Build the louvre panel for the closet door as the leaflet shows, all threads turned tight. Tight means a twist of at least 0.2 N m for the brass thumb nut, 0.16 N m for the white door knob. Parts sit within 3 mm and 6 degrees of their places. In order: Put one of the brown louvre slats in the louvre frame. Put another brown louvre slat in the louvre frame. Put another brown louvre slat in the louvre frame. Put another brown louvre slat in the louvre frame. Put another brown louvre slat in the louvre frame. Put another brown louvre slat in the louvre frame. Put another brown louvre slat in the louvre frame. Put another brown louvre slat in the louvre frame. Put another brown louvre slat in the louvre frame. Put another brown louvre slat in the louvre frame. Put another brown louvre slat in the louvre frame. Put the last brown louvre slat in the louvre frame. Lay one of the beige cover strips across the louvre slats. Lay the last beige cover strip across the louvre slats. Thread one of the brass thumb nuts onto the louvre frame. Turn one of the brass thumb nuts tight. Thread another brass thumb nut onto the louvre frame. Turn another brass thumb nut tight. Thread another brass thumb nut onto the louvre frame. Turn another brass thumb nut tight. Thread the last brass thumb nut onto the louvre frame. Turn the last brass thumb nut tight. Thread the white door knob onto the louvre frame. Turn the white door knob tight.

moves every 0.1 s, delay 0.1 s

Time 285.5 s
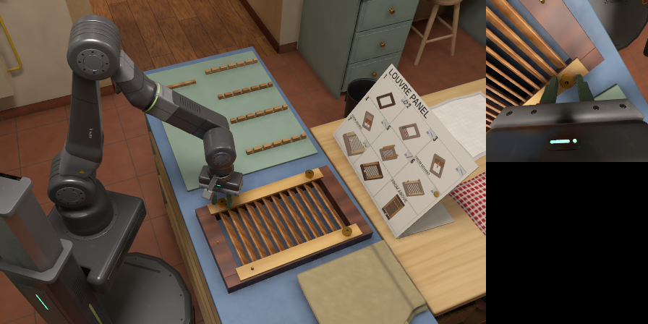C550 R485765438500600500401500515033e423638445

R499499500500447500500
R499500501500447500500
R500500501500447500500
R500499500500446500500
R499499500500446500500
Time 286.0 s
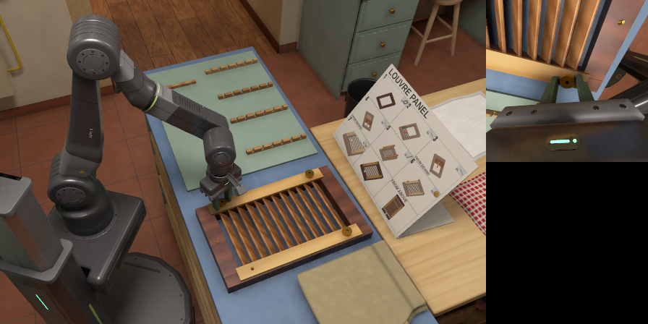C550 R485765438500600499434500425033e423638445

R499500500500447500500
R499500500500447500500
R499499500500447500500
R499499500500446500500
R499500500500446500500
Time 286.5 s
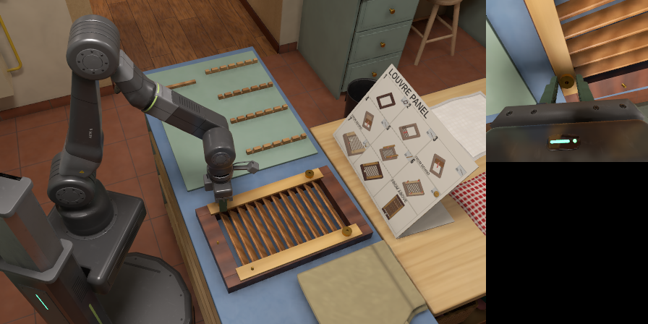C550 R485765438500600500528500404033e423638445

R499500501500447500500
R499499501500447500500
R499499500500446500500
R500500500500446500500
R500500500500447500500
